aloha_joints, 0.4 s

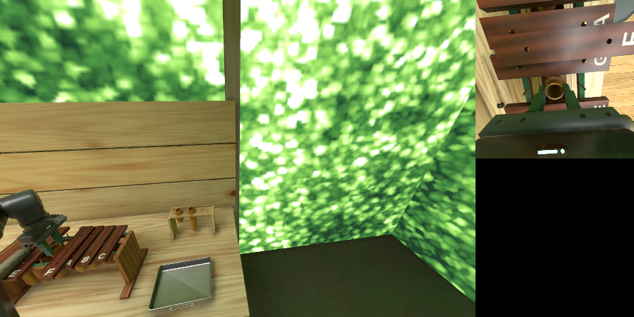R joints 19 59 43 0 77 -44, 688 -285 221, 0 0 -100, -42 91 0, 34. Torso joints 492. Base. Camera -140 -90 808, 27 -87 -41, -96 -30 0
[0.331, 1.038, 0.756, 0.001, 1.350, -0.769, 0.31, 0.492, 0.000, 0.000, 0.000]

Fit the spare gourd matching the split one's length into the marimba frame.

[0.331, 1.076, 0.783, 0.002, 1.285, -0.769, 0.44, 0.493, 0.000, 0.000, 0.000]
